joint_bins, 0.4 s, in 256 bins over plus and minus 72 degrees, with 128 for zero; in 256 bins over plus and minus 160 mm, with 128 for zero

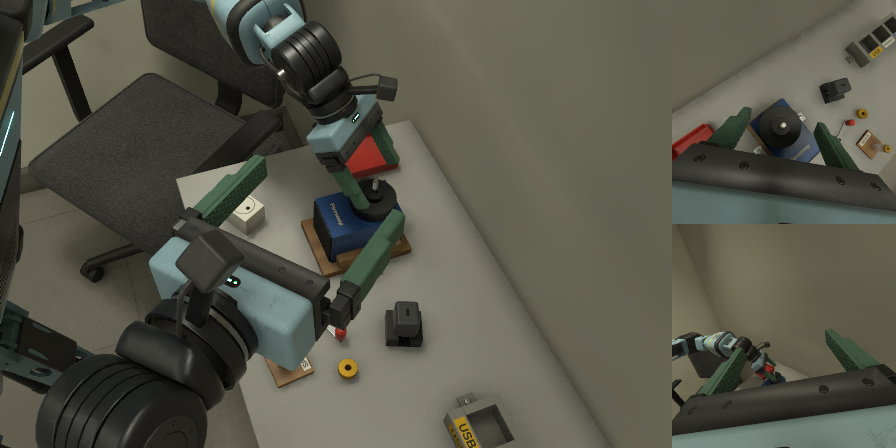R joints 72 36 -15 136 -111 64 12, 438 -102 496, 57 82 -7, 82 -56 12, 110. L joints 85 55 -74 112 -119 59 27, 542 209 146, 48 -31 -82, -54 -84 1, 88. Torso joints 461. Base. Camera 417 -403 884, 7 58 -81, 100 -6 4

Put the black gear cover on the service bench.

128 128 128 128 128 128 128 255 127 128 128 127 127 127 128 204 128 128 128 128
